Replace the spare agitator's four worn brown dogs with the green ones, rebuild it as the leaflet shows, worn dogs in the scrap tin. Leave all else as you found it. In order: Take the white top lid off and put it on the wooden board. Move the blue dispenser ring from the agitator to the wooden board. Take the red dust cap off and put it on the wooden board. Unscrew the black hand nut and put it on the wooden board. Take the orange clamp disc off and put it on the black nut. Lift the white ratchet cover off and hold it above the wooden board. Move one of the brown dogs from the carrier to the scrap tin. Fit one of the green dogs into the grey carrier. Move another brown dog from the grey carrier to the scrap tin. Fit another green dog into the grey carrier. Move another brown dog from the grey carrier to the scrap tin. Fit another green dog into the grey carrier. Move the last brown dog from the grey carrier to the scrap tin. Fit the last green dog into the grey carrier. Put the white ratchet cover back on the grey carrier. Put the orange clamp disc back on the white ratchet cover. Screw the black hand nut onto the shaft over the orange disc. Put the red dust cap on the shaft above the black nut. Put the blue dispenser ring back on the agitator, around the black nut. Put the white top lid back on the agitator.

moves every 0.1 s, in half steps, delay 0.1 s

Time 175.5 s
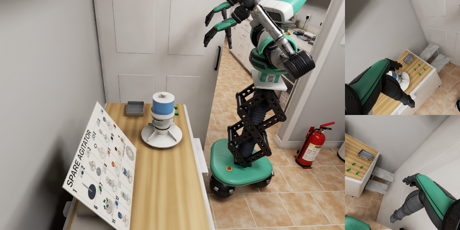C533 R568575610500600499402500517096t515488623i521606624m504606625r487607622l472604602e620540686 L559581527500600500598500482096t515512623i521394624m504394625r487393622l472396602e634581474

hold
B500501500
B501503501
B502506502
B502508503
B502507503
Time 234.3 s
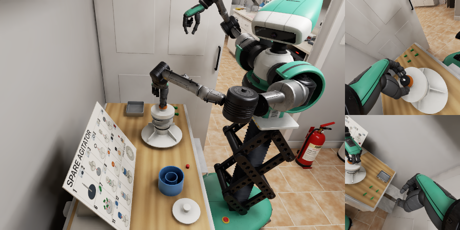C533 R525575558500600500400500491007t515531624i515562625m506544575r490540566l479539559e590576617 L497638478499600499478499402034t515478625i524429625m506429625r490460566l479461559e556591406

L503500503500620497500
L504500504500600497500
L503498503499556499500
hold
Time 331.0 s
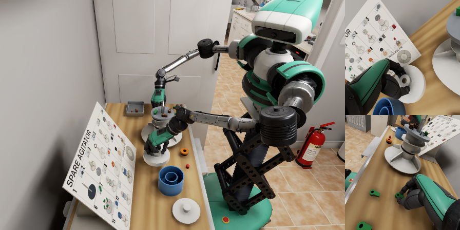C533 R495682528520598495476500403000t515535625i516556626m506544572r490540563l479539558e555606595 L494670429500600500600500509030t515477625i524432625m506433625r490457556l478458551e580592378

R500460500m500500497r500500497l501500498
R500470500i502491497m500500497l501500498
Rm500500497r500500497l500500498
Rm500500497l500500498
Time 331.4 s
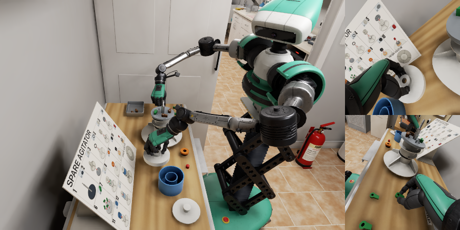C533 R495676528520598495476500403000t515536624i516557626m506544569r490540561l479539555e556604596 L494670429500600500600500509030t515477625i524432625m506433625r490457556l478458551e580592378

hold
Rm500500497r500501498l500501498
R500486494
R499462483500498500500
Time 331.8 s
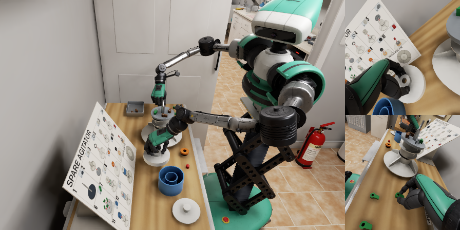C533 R495676528520598495476500403000t515536624i517557626m506544565r490540558l478540553e556603596 L494670429500600500600500509030t515477625i524432625m506433625r490457556l478458551e580592378

R500432470e490470496
R501410460500496500500m500501500r500502499l500501499e491460495
R501398455500496500500e485458489
R501392452500496500500
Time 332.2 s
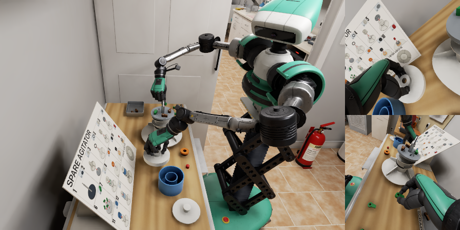C533 R495659521520598495478500402000t515536624i517557626m506545565r490542557l478541552e554596595 L494669429500600500600500509030t515477625i524432625m506433625r490457556l478458551e580592378

R500398448501496499500
R498402441500496500500
R495422429500496500500
R493448420500496500500e466472443
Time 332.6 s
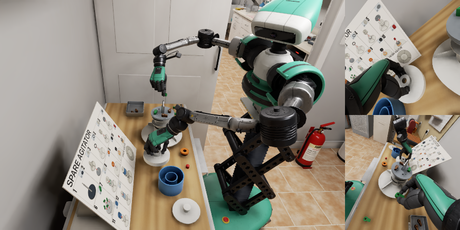C533 R495640509520598496480500402000t515536624i517557626m506545565r490542557l478541552e550590589 L494670429500600500600500509030t515477625i524432625m506433625r490457556l478458551e580592378

R490474411500496500500
R488492407500496500500
R490510417500496500500
R492516432500496500500
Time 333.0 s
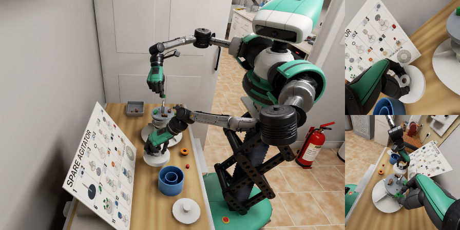C533 R493638491521598497484500401000t515536624i517557626m506545565r490542557l478541552e543588575 L494670429500600500600500509030t515477625i524432625m506433625r490457556l478458551e580591378

R494524456499496501500 Lt500483496m500506498
R498532476499496501500
R498528493
hold
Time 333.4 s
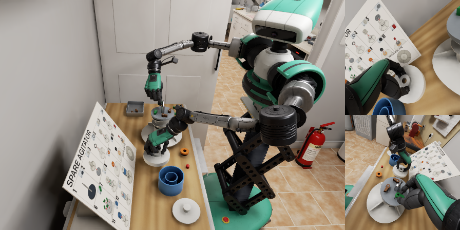C533 R492643485521598497486500401000t515536624i517557626m506545565r490542557l478541552e541592569 L494670429500600500600500509030t514477625i524432625m506432625r490457556l478458551e580591378

hold
hold
R503500503500498500500e499492501
R504502501
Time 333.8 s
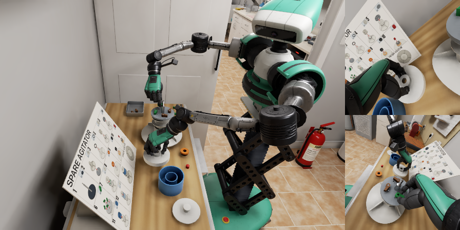C533 R492643485521598497487500401000t515536624i517557626m506545565r490542557l478541552e541591570 L494670429500600500600500509030t514477625i524432625m506432625r490457556l478458551e580592378

R504506501
R500504500t502508497
R501508501
R500508500
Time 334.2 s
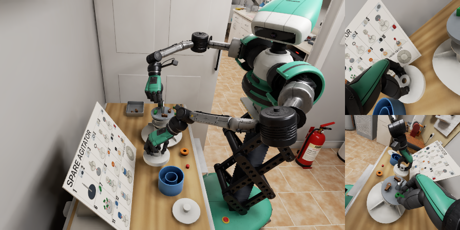C533 R492645486521598497487500401000t516536624i517557626m506545565r490542557l478541552e541591570 L494670429500600500600500509030t514477625i524432625m506432625r490457556l478458551e580592378

hold
R500502500
hold
hold
R500506500
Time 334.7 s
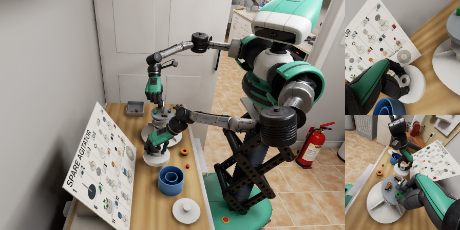C533 R492646485521598497487500401000t516536624i517557626m506545565r490542557l478541552e541592570 L494670429500600500600500509030t514477625i524432625m506432625r490457556l478458551e580592378

R500512500
R501512499
hold
hold
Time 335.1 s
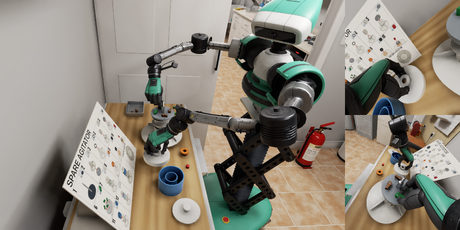C533 R492648485521598497487500401000t516536624i517557626m506545565r490542557l478541552e541593570 L494670429500600500600500509030t514477625i524432625m506432625r490457556l478458551e580592378

Lt502483496i499511497
hold
Rt501507499i500492498
Rt500503499i500497499
R501498501t500499500i500501500
hold
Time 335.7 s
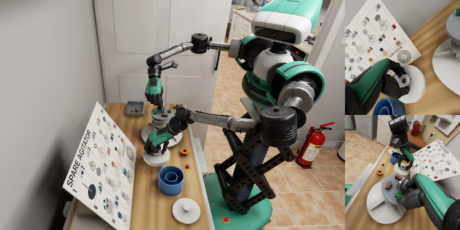C533 R492648485521598497487500401001t515535625i516557626m506545565r490542557l478541552e541593570 L494670429500600500600500509030t515477625i524432625m506432625r490457556l478458551e580592378

Rt500499500i500502500
Rt500498500i500502500
Rt500495500i499505500
Rm500498503r500499502l501498503
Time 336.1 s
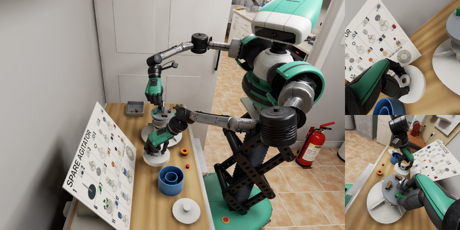C533 R492648485521598497487500401004t515533624i516559626m506545565r490542557l478541552e541593570 L494670429500600500600500509030t515477625i524432625m506432625r490457556l478458551e580592378

Rt500498500m500499504r500498506l500499503
Rm500500503l501497504
Rm500498504l500499505
R500498500i500500499m500498504r500501503
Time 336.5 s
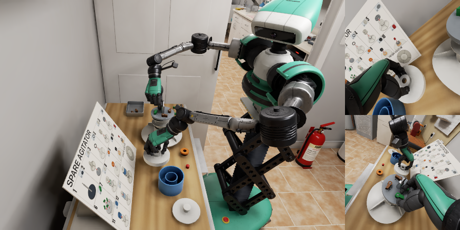C533 R492648485521598497487500401008t515530624i516563626m506544568r490540562l478539556e541593570 L494670429500600500600500509030t515477625i524432625m506432625r490457556l478458551e580592378

Rm500499504r500500502
Rr500500502
Rr500500502l501500501
Rm500501502r500500502
Rr500500501
hold
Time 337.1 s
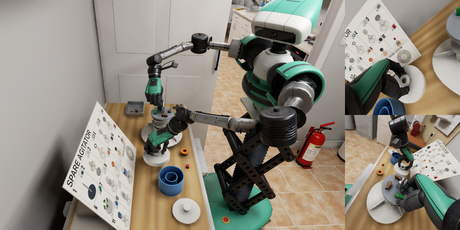C533 R492647485521598497487500401008t515530624i516563625m507543574r490541566l479539560e541593570 L494670429500600500600500509030t515477625i524432625m506432625r490457556l478458551e580592378

R500492500
R501476501
R501466501500504500500
R506470503500514500500 Lt503483496i498512497
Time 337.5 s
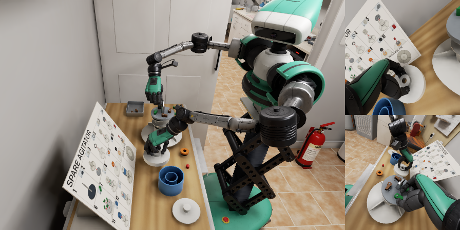C533 R492644486521598497486500401008t515530624i516563625m507543574r490541566l479539560e541591570 L494670429500600500600500509030t515477625i524432625m506432625r490457556l478458551e580592378

R509480503500524500500
R511488502500532500500
R511490502500538500500e515470533
R513494504500540500500e517464532
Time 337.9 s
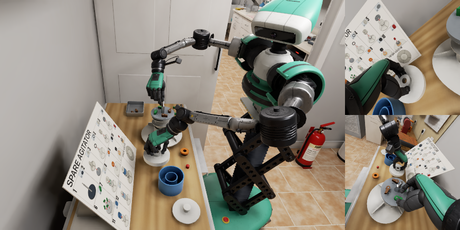C533 R494641486520598493466500406008t515530624i516563625m507543574r490541566l479539560e543587577 L494670429500600500600500509030t516478625i524432625m506433625r490457556l478458551e580592378

R513494504500540500500
R514498502500538500500
R513496501500538500500
R514496500501540501500
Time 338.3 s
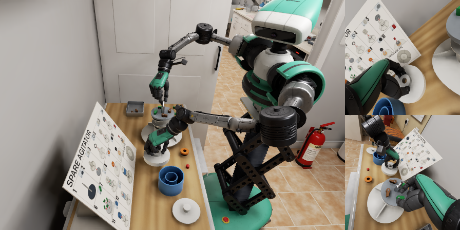C533 R496640486517598488442500418008t515530624i516563625m507543574r490541566l479539560e547580582 L494670429500600500600500509030t516478625i524432625m506433625r490457556l478458551e580592378

R514498500503540500500 Lt500482496
R514498497500540500500
R514500497500540500500e510456493
R513500495500540500500e508454486
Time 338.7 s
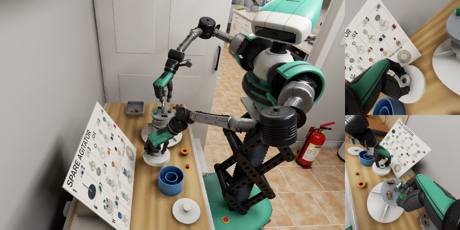C533 R499640485513598484422500437008t515530624i516563625m507543574r490541566l479539560e549572582 L494670429500600500600500509030t515477625i524432625m506433625r490457556l478458551e580592378

R513500495501540499500e505462483
R514500494500540500500
R514500491500540500500
R511500491500540500500
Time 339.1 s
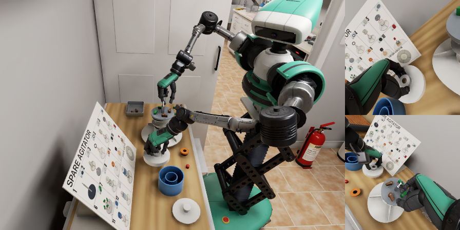C533 R501640484508598481408500461008t515530624i516563625m507543574r490541566l479539560e550566579 L494670429500600500600500509030t515478625i524432625m506433625r490457556l478458551e580592378

R511502491500540500500
R511504491500538500500
R511504491500538500500e492486465
R511504491500540500500
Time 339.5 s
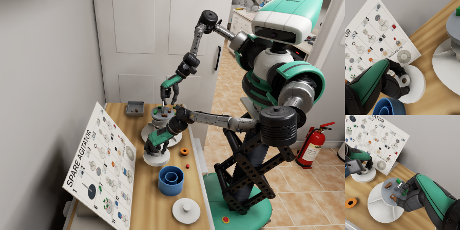C533 R503641482503598479401500486008t515530624i516563625m507543574r490541566l479539560e548564573 L494670429500600500600500509030t515478625i524432625m506433625r490457556l478458551e580592378

R512504490501540501500
R511506488501540501500
R508504491500532500500
R504502496500518500500
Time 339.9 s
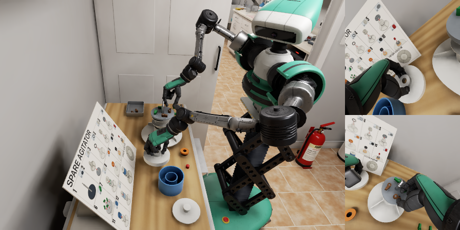C533 R505641480497598479401500513008t515530624i516563625m507543574r490541566l479539560e546563565 L494670429500600500600500509030t515478625i524432625m506433625r490457556l478458551e580592378

hold
hold
R497512500501500499500
R494524500
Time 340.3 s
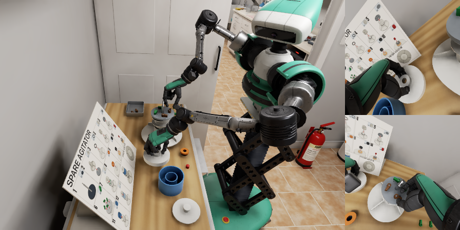C533 R505642480497598479401500516008t515530624i516563625m507543574r490541566l479539560e545563564 L494670429500600500600500509030t515478625i524432625m506433625r490457556l478458551e580592378

R496530499e494508489
R499524501
R501514501
hold
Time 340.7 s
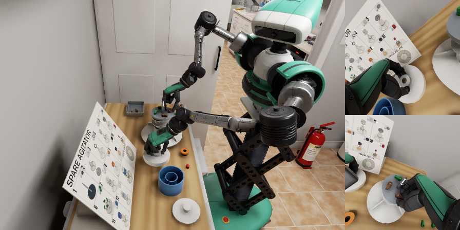C533 R504647480497598480401500516008t515530624i516563625m507543574r490541566l479539560e544565562 L494670429500600500600500509030t515478625i524432625m506433625r490457556l478458551e580592378

hold
hold
R500500500500502500500t500505500i500497500
hold
Rt500505500i500497500
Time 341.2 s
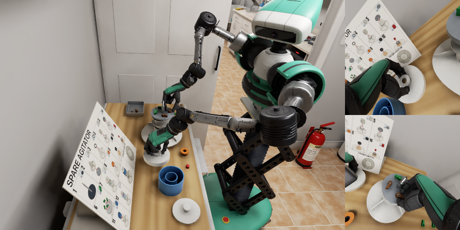C533 R504647480497598480401500516004t515534624i516561625m507543574r490541566l479539560e544565562 L494670429500600500600500509030t515478625i524432625m506433625r490457556l478458551e580592378

R500498500t500505500i500496500
R500494500t499505500
R500490500500498500500t499500500i500496500
R499490504500492500500t500503499i500498499
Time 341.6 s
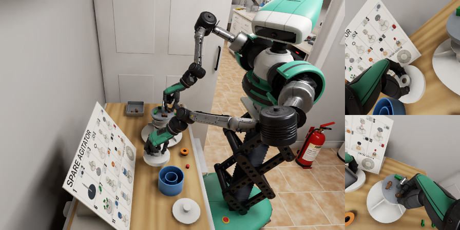C533 R504647480497598480401500516000t515536625i516559626m507543574r490541566l479539560e544565562 L494670429500600500600500509030t515478625i524432625m506433625r490457556l478458551e580592378

R496494510500486500500t501507497i501494497m500500498r500500498l500500498
R492496517499476501500t502512496i502491497m500500497r500500497
R488498522499468501500l501500497
R484498523500464500500i501491497m500500497r500500497l501501497
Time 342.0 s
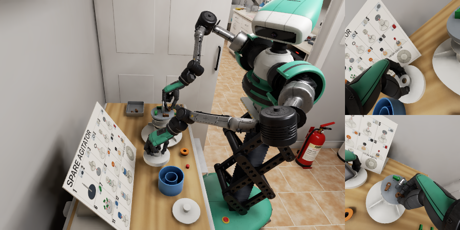C533 R503646483499598479400500501000t515537624i516558625m507543572r490540564l479539558e546565569 L494670429500600500600500509030t515478625i524432625m506433625r490457556l478458551e580592378

R480500522499462499500m500500497r500500497e514504543
R475500518499460499500m500500497l500500498
R472500515499460499500t502511496m500500497r500500497l500500498
R472498509500464500500m500500497l500500498
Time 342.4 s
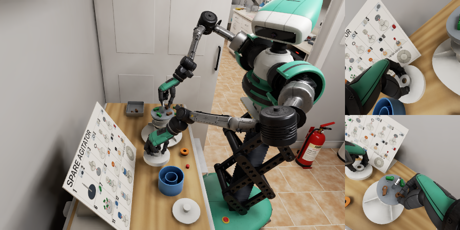C533 R499646486506598480403500474000t515537624i516558625m507544568r490540561l479539555e548567577 L494670429500600500600500509030t515478625i524432625m506433625r490457556l478458551e580592378

R473498505500468500500
R480498501500474500500m500500497r500501497l500501498
R484498499500482500500
R493496499499490501500
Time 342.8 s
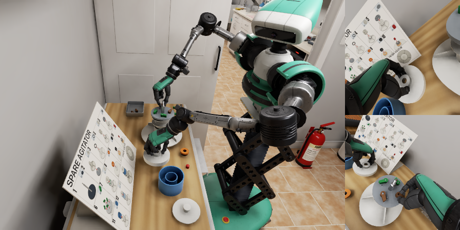C533 R494646487509598482410501457000t515538624i516558625m507544565r491541557l479540552e548569578 L494670429500600500600500509030t515478625i524432625m506433625r490457556l478458551e580592378

R499492499t501510497m500501498r499501499l500501499
R501484499e504488498
R501474499
R500462500r500501499
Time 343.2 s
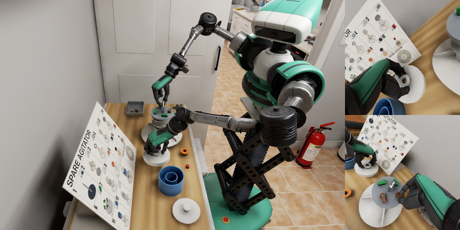C533 R494643487509598481411500455000t515538624i516558625m507545563r490542557l478541551e549567578 L494670429500600500600500509030t515478625i524432625m506433625r490457556l478458551e580592378

R501458501
R501470501t501507498i501494498r500501499
Rt501504499i501497499m500500501r500500501
Rm500500502r500500502l500500501
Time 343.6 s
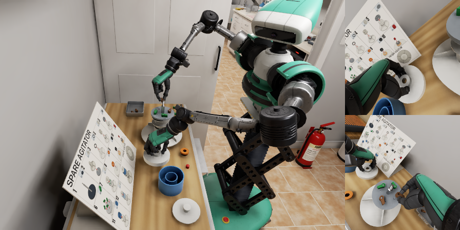C533 R494637487509598481411500455000t515537624i516559625m507545563r490543556l478541551e550565579 L494670429500600500600500509030t515478625i524432625m506433625r490457556l478458551e580592378

Rr500499502l500499502
Rm500499502r500499502
R492498512t500503499i500496499m500499502l501499502
R479498535500502500500r500500502
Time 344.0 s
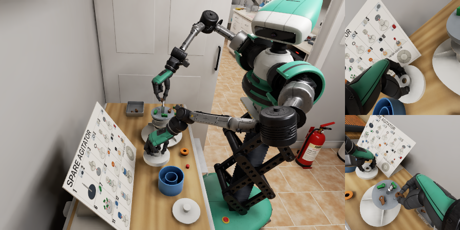C533 R493637488509598481411500455000t516537624i516559625m507544566r490541559l478540553e550566579 L494670429500600500600500509030t515478625i524432625m506433625r490457556l478458551e580592378

R461496559500504500500m499500502
R449496578500506500500e514514535
R439504586e512520534
R436520586500504500500e507530528
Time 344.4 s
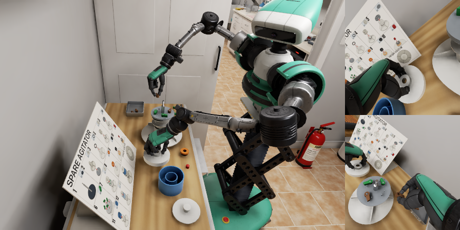C533 R484637502508598481409500458000t515537624i516559625m506544567r490542560l479540554e553569586 L494670429500600500600500509030t515478625i524432625m506433625r490457556l478458551e580592378

R435540579500504500500e496538516
R434552570500504500500
R434560564500504500500t501504499
R436564563500504500500t501505499i501495499
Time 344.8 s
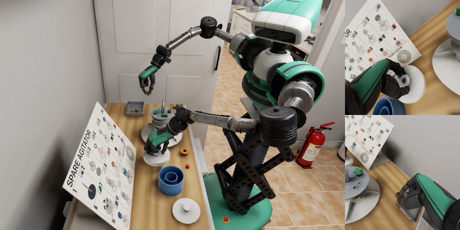C533 R471647516509598481408500460000t515537624i516559625m506544568r490542560l479540554e551577588 L494670429500600500600500509030t515478625i524432625m506433625r490457556l478458551e580592378

R437564562500504500500t501506498i501494498m500500499r500500499
R437564562500506503500i501493498m500501498r500500498l500501499
R437564559t501506498
R438566557500504503500m500501498r500501498l500501498
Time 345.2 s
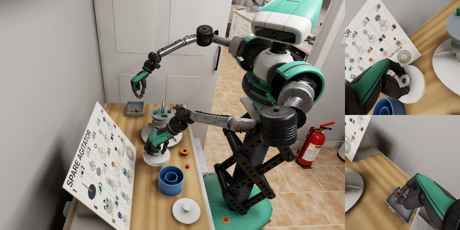C533 R458660529508598481407500463000t516537624i516558625m506545566r490542559l478541553e548589586 L494670429500600500600500509030t515478625i524432625m506433625r490457556l478458551e580592378

R451568547500504500500
R467568532e485550467
R482564516e489542471
R493560504e496536477
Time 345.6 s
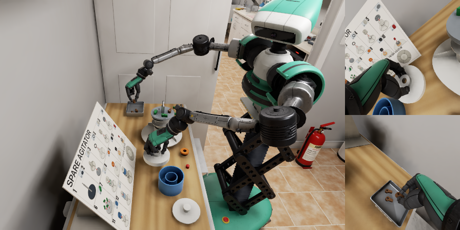C533 R451674537508598481407501464000t516537624i516558625m506545565r490543557l478541552e545600579 L494670429500600500600500509030t515478625i524432625m506433625r490457556l478458551e580592378

R499554499e498534482
R499544499t500505499i500495499e501528484
R500532500t500504499i500497499m500499501r500500501l500499501e500520489
Rm500499502r500499502
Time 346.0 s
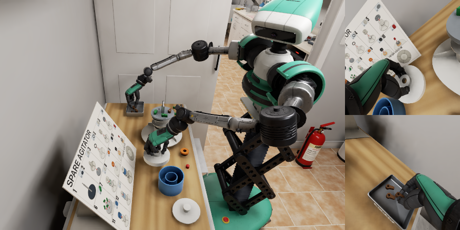C533 R450683537508598481407501464000t516537624i516558625m506545565r490543558l478541552e544606576 L494670429500600500600500509030t515478625i524432625m506433625r490457556l478458551e580592378

Rl501499502
Rt500504499m500500502
hold
R500500500
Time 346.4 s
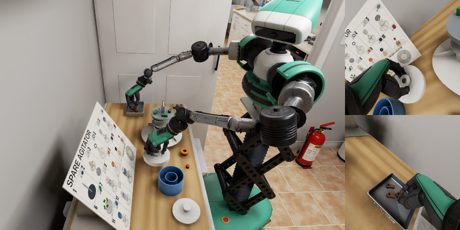C533 R450684537508598481407500465000t515537624i516559625m506544567r490542559l479540554e544606576 L494670429500600500600500509030t515478625i524432625m506433625r490457556l478458551e580592378

hold
Rt500502500i500498500
Rt501500500i500499500
R500498500t500499500i500501500
Rt500498500i500502500
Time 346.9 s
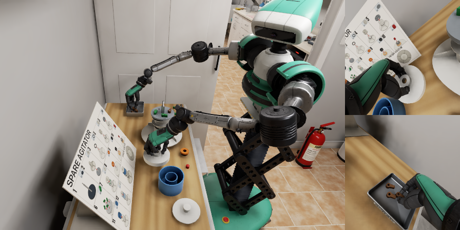C533 R450684537508598481407500465001t516536625i516559626m506544568r490542559l479540554e544606576 L494670429500600500600500509030t515478625i524432625m506433625r490457556l478458551e580592378

Rt500498500i500503500
Rt500497500i500503500
Rt500496500m500500502r500500502l500500502
Rm500499503r500498503
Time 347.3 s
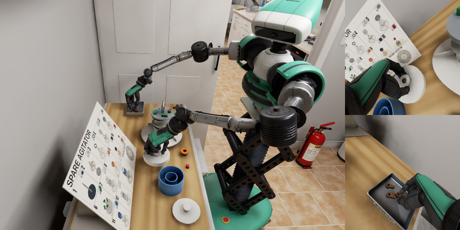C533 R450684537508598481407500465005t516534625i516562625m506544568r490542560l479540554e544606576 L494670429500600500600500509030t515478625i524432625m506433625r490457556l478458551e580592378

Ri499501500m500499504r500498503
Rm500499504r500498503l500500502
Rt500499500m500500502r500501503
R500498500m500500502r500501503l500500502
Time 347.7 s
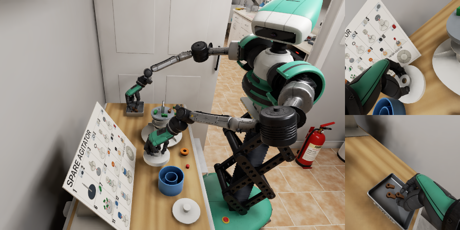C533 R450684537508598481407500465007t515531625i515563625m506543572r490539563l479540557e544606576 L494670429500600500600500509030t515478625i524432625m506433625r490457556l478458551e580592378

R500496500r500500502l500500502
R500494500r500500501
R503482500
R503462500l500499501
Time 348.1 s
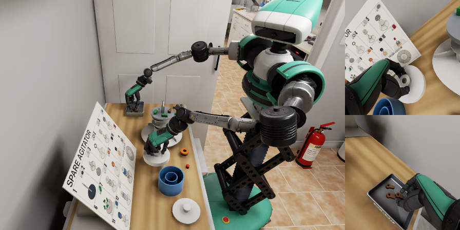C533 R450683537508598481407500465008t515530625i515564625m506543574r491540566l478540559e544606576 L494670429500600500600500509030t515478625i524432625m506433625r490457556l478458551e580592378

R504444501
R513436504500496500500
R534450507500488500500
R560472512500474500500e530476558
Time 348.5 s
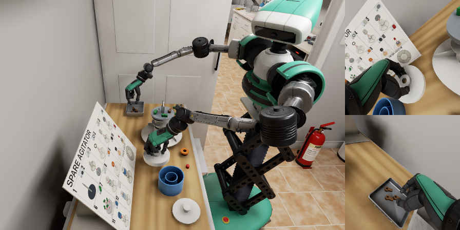C533 R452672537508598481407500463008t515530625i515564625m506543574r491540566l478539560e546599583 L494670429500600500600500509030t515478625i524432625m506433625r490457556l478458551e580592378

R581492516499464499500e539490564
R588500517499460499500e543500562
R588502517499460499500e547504558
R588504517499460499500e541506550
